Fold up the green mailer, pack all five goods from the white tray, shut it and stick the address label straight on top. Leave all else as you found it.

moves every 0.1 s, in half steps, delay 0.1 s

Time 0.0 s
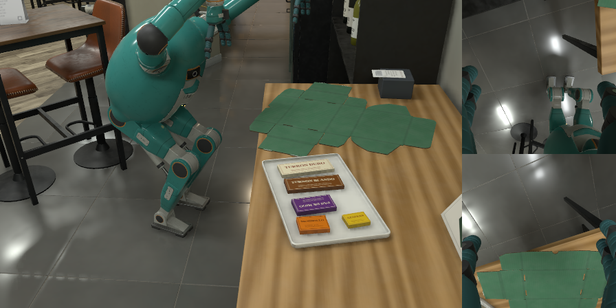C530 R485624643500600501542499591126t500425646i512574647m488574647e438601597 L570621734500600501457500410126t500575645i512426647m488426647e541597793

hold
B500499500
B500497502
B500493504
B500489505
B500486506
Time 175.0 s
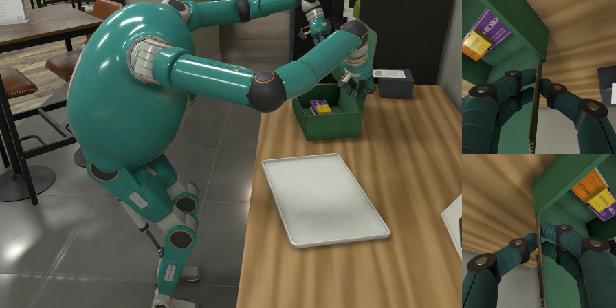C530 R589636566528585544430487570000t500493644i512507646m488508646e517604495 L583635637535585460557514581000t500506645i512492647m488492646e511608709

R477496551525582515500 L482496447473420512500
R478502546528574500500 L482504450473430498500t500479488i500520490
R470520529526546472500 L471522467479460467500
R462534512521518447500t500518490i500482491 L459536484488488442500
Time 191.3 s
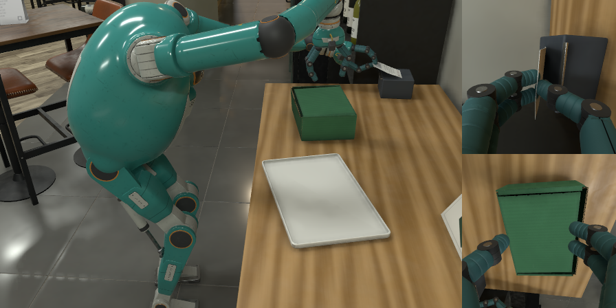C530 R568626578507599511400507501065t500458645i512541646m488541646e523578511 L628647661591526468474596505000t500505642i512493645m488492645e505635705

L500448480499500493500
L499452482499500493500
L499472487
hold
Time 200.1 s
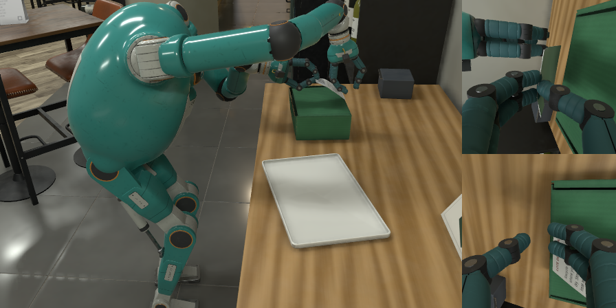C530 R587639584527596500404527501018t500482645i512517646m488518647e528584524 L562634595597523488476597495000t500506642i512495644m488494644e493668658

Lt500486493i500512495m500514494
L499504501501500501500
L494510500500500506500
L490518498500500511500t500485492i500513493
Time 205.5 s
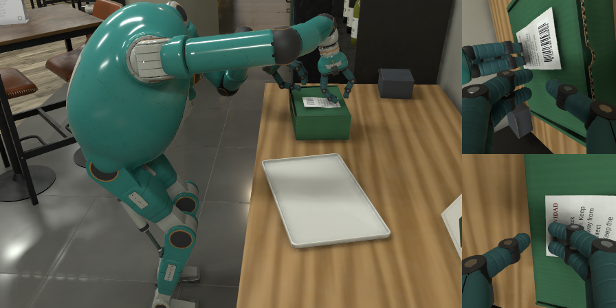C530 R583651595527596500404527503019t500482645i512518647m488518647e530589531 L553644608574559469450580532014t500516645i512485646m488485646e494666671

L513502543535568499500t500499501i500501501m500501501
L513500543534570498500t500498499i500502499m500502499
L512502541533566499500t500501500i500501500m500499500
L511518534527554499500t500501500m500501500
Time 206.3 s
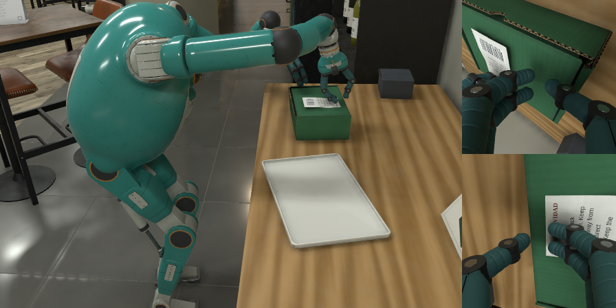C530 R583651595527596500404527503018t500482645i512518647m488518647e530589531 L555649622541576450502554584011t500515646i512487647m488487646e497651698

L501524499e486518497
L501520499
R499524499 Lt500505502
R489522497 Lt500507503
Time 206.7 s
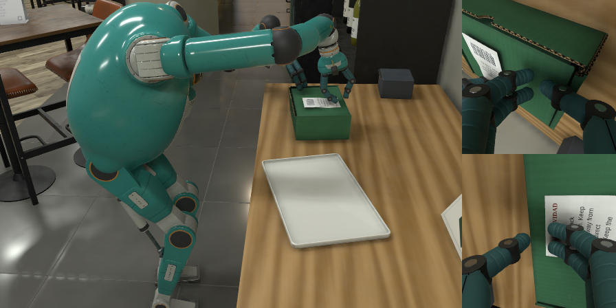C530 R582652595528596500404528503018t500482645i512517647m488517646e530589531 L555652623542576450502554584005t500509643i512486647m488487646e495654698

R476522498 Lt500509504
R465522498i500509503 Lt500510504
R463520497m500515504 Lt500512505
R463520497499500501500i500511503 Lt500513505
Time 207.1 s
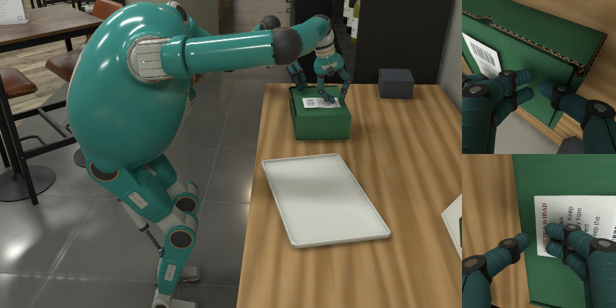C530 R579652596528596500404528503015t500482645i512514646m488514646e530589529 L555652623542576450502554584005t500508643i512486647m488487646e495654698

R463518497i500512503m500516504 Lt500514505
R463518497m500517504 Lt500515505
R465518498i500513503 Lt500515506
R462520498i500514504m500518505 Lt500516506
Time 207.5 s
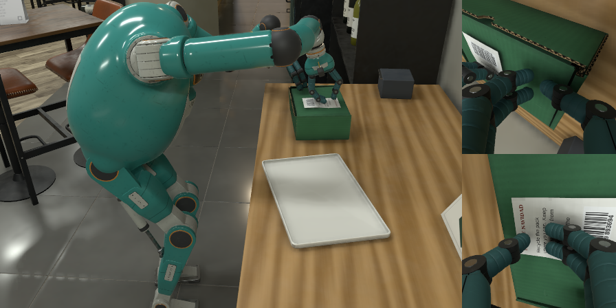C530 R572652595529596500404529503015t500482645i512514646m488514646e529588526 L555652622542576450503554584006t500510643i512486647m488487646e495653698

R462520498i500514504m500519505 Lt500517506
R463518497i500514504 Lt500517506
R465518498m500519504e497494491 Lt500518506
R465518498e499496496
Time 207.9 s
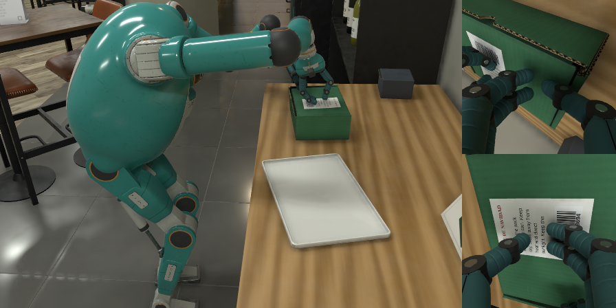C530 R564652595529596500404529503017t500482645i512516646m488516646e529588524 L555652622542576450503554584007t500511644i512486647m488487646e495653698

R466518497 Lt500519506
R477518497i500513503m500518504
Lt500520505
Ri500513503 Lt500520505
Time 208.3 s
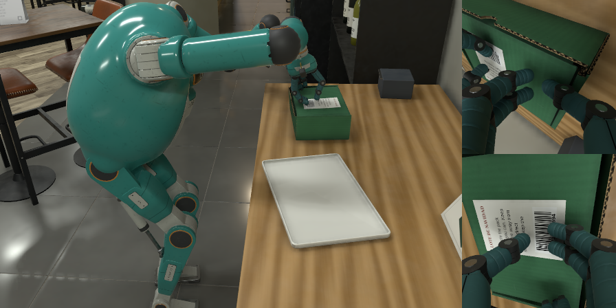C530 R559652595528596500404528503018t500482645i512517647m488518646e528586523 L555651622542575450503554584008t500512645i512486647m488487646e495653698

Lt500521505
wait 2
R496518513
R495518524
R504518527
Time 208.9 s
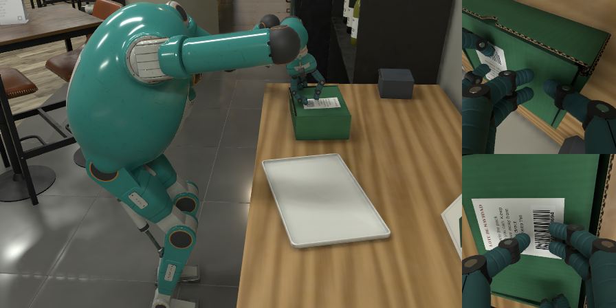C530 R558652596528596500404528503019t500482645i512519647m488519647e528586524 L555651622542575450503554584010t500513645i512486647m488487646e496653698

R514518520i500511503
R525520512
R534522506i500506502m500512503 Lt500519505
R540524501i500503502m500508503
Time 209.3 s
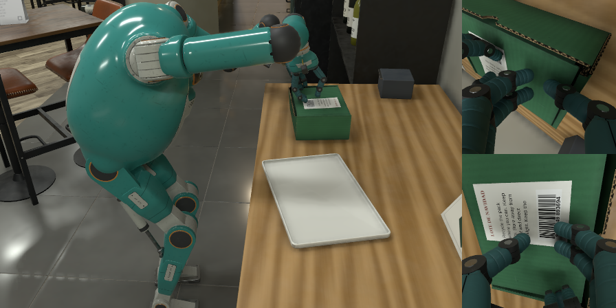C530 R561651600527596500404527503027t500482645i512526648m488526648e529587528 L555651622542575450503554584010t500513645i512486647m488487646e496653698

R542526498i500499501m500503502
R543526495i500497500m500499502
R543526495i500496500m500497502 Lt500518505
R544526494i500495499m500494501
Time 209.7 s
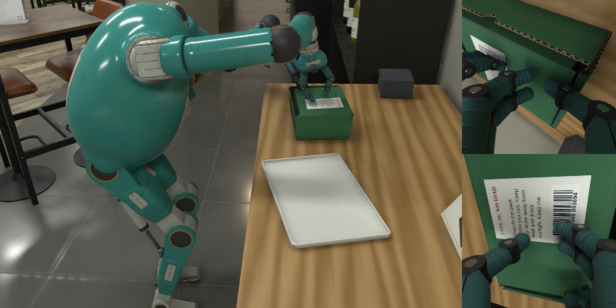C530 R568651600526597501403526502028t500482645i512525649m488529648e530588530 L556651622543575450503555584010t500514645i512486647m488487646e496653698

R544526494i500495499m500493501
R543524495i500495499m500493501
R541522494i500496499m500496501 Lt500517504
R541520494m500498502
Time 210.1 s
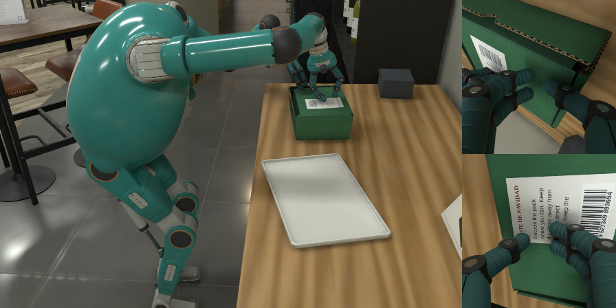C530 R575652600526596501404526503019t500482645i512518647m488518647e530589532 L556651622543575450503555584010t500514645i512486647m488487646e496653698

R538518494
R533516491m500503502
R529516483m500505502 Lt500517505
R519516473i500502501m500506502e499500487
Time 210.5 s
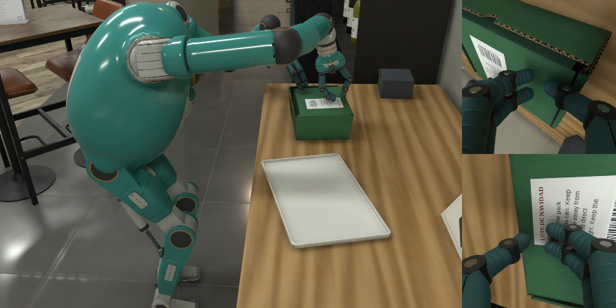C530 R582652599527596500404527503015t500482645i512516646m488513646e530590534 L556651622543575450503554584010t500513644i512486647m488487646e496653698

R509516463m500507502
R503516460i500504501 Lt500517505
R501516460i500504502m500509503
R495516466i500505502m500510503 Lt500516505
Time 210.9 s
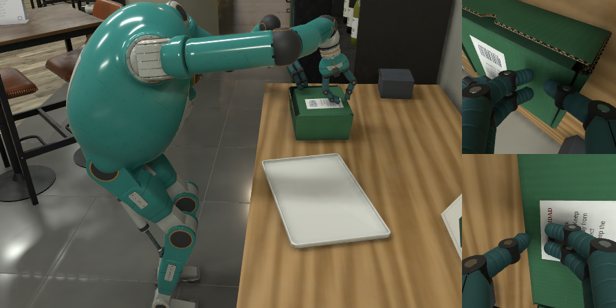C530 R583652593528596501404528503014t500482645i512514645m488513646e530590530 L556651622542575449503555584010t500513644i512486647m488487646e495653698

R488516473i500506502m500511503
R478516483m500512503
R470516490i500508503m500513503
R466514497i500509503m500514504
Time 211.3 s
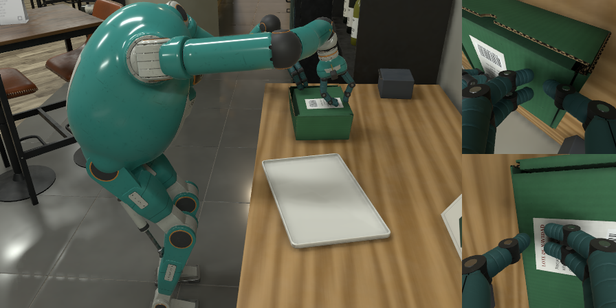C530 R580652589529596500404529503014t500482645i512514645m488513645e529589524 L556651622542575450503554584010t500513644i512486647m488487646e495653698

R465514498i500510503m500515504
R463514499i500510503m500515504
R463516499i500510503m500516504
R463516499i500511503m500516504
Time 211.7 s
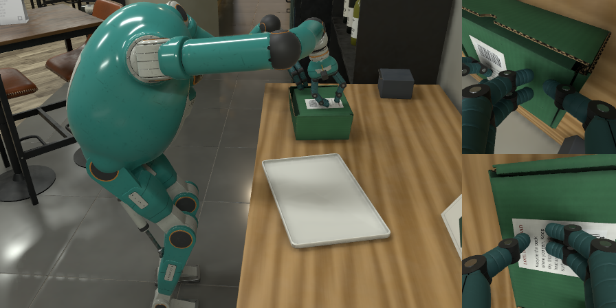C530 R573652589529596500404529503016t500482645i512515646m488515646e528589521 L556651622542575450503554584010t500513644i512486647m488487646e495653698

R463516499i500511504m500516504e497496491
R463516499m500516504 Lt500516505
R463516499i500511504m500517504
R463516499
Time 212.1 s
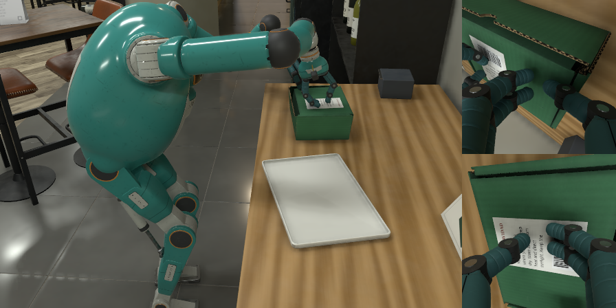C530 R566652590529596500404529503017t500482645i512516646m488517646e527587519 L556651622542575450503554584009t500513644i512486647m488487646e495653698

R463516499i500512503m500516504
R463516499
R466516499i500512503
R476516498i500512503m500515504
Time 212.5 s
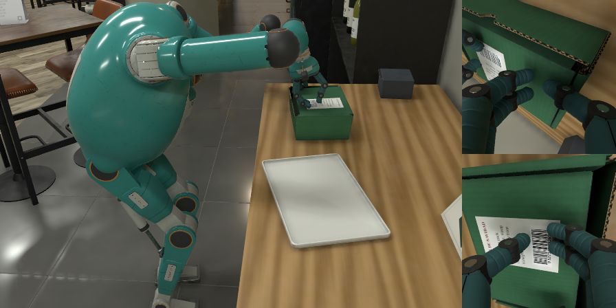C530 R559652590528596500404528503018t500482645i512517647m488518646e527587518 L556651622542575450503554584009t500513644i512486647m488487646e495653698

hold
hold
hold
R496500499 L499500499
R496484499m500513504 L499484499
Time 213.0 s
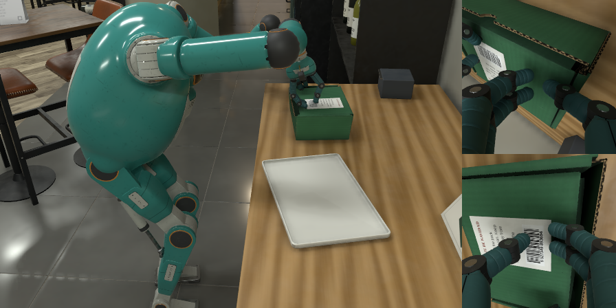C530 R557652590528596500404528503019t500482645i512518647m488519647e527586517 L556651622542575450503554584009t500513644i512486647m488487646e495653698

R499470499 L501472501
R500460494t500495500i500501498m500504499 L501464504501502501500t500513502i500496500m500496500
R500458480503500503500t500492500m500497497 L503458511507512502500t500504498i500492500m500491500
R501460460507500507500t500495500i500495498m500493497 L505456523517520503500t500493497i500496500m500495500
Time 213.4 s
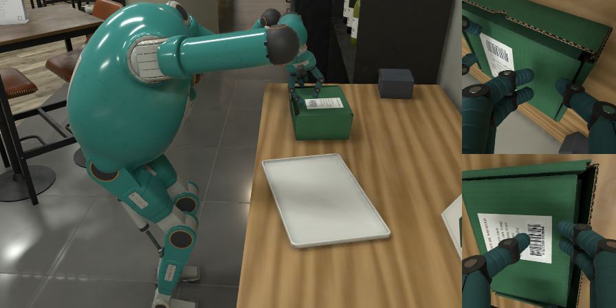C530 R557646589527596499404527503031t500481645i512528649m488531650e526583517 L556646622541576450503554584026t500529649i512486647m488486646e499650697

R501460449508498509500t500490500i500504499m500501498e473480446 L508458528521524505500t500498497i500490500m500489500e536432518
R499460448507498510500t500495500i500502499m500500499 L508458528521526505500t500497498i500495500m500495500e534420526
R498458452507500510500t500488500i500511499m500510499 L508458531521528505500t500508499i500488500m500488500e529416527
R499460453508500511500t500497500i500503500m500503500 L508458531521528505500t500502499i500496500m500497500e525416523
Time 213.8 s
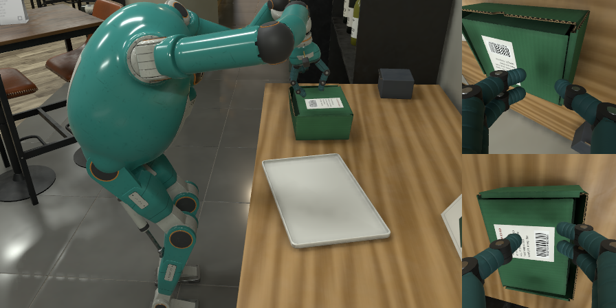C530 R557637580522597505403522503040t500471646i512528647m488528647e521579506 L557637628531584455516542589033t500527646i512477647m488476646e507636701

R501460452508500511500t500491500i500510500m500510500 L508456528520526503500t500509500i500490500m500490500e521418516
R501460449507500510500t500497500i500504500m500504500 L507458527520526503500t500503500i500496500m500497500e518420510
R499458450507498510500t500489500i500511500m500511500 L508458528521526505500t500511500i500489500m500489500e517422506
R499462456507498510500t500483500i500517500m500517500 L507460527521524505500t500516500i500483500m500483500e513430502
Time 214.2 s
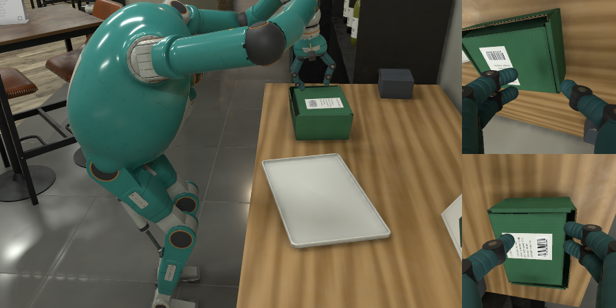C530 R556628569515598510401514504056t500463646i512536647m488536647e515577497 L558628634520591464534528590048t500533646i512468647m488468647e512618705

R500478472t500480500i500520500m500520500 L504474518513516502500t500523500i500476500m500476500e507458499
R502492490501500501500 Lt500518500e501486501
R500502500
hold
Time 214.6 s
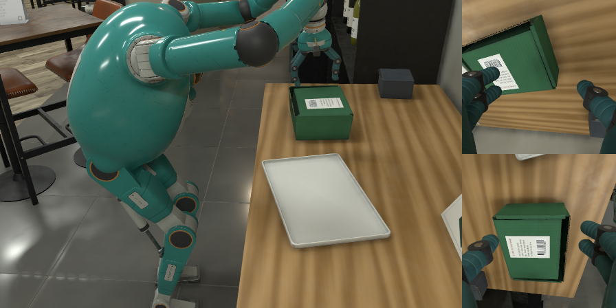C530 R556623563511598514401510504094t500444646i512555647m488555647e511576493 L559622638514595471544520587091t500554646i512446647m488447647e513608705

hold
Lm500499500
L499502499
R500504500 L497502497
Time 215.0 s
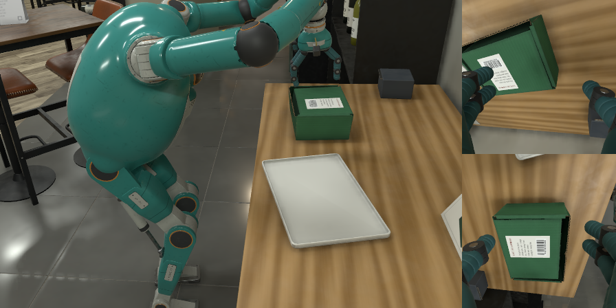C530 R556623563511598514401510504098t500442646i512557647m488557647e511576493 L559622638515594471544520588098t500558646i512443647m488443647e513608705

hold
hold
hold
R512512516500500506500 L490510481500496497500t500495500i500504500m500505500e496490507
R525522532498500510500t500499500i500501500m500501500 L479522461502490493500t500491500i500509500m500509500e497490506
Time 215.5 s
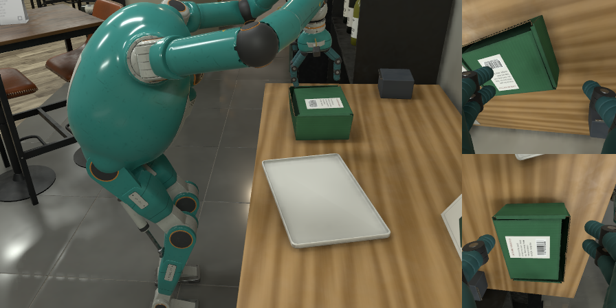C530 R556623563511598514401510504098t500442646i512557647m488557647e511576493 L559622638515594471544520588099t500558646i512443647m488443647e514608705

R531528537497498514500 L474526456502488490500t500489500i500512500m500512500e503500494
R531526537497498514500t500499500i500501500 L475526454502490490500t500499500i500501500m500501500e507512487
R531526537497500511500t500499500i500501500 L474524453500490492500t500492500i500506500m500506500
R528526537497500511500t500499500m500501500 L474526453500490492500t500500499i500506500m500506500
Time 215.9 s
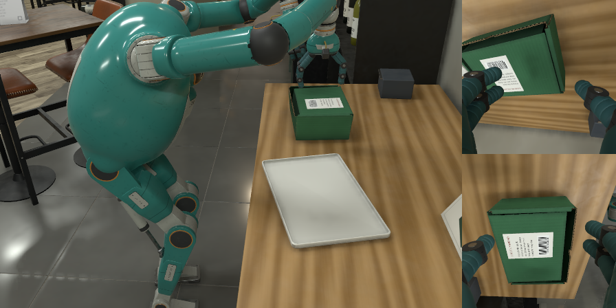C530 R562628571501599512400501503100t500441646i512558647m488558647e519579503 L554627629523594473538517591080t500549646i512452647m488452647e514608704

R528526537498498513500i500501500 L474526453502490490500t500492500i500511500m500512500
R531526537498498513500t500499500i500501500m500502500 L474526453503490492500t500492500i500512500m500512500
R531526537498500510500 L474526453502490493500t500491500i500512500m500512500
R529526536497500511500t500499500i500501500 L475526454500490492500t500492500i500512500m500512500
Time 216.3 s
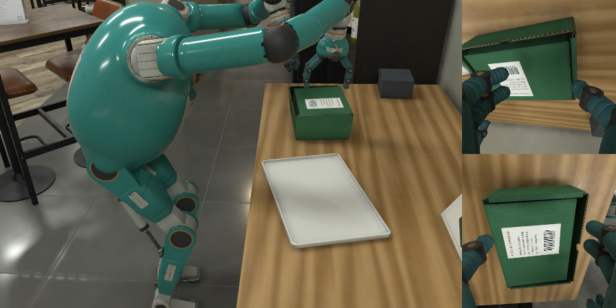C530 R568634579491599511400491502101t500440646i512559647m488559647e525582516 L548633619531592476532513594065t500543646i512461647m488462647e517611699

R529526536498498513500i500501500 L472526454502490490500t500488500i500512500m500512500e518504464
R529526539498498513500t500499500i500502500 L472524454502490490500t500488500i500513500m500512500e519486465
R529526539497498511500i500501500 L475524454502490490500t500488500i500513500m500513500e520488458
R526526536498500510500 L475528454502490493500t500494500i500506500m500506500e521494452
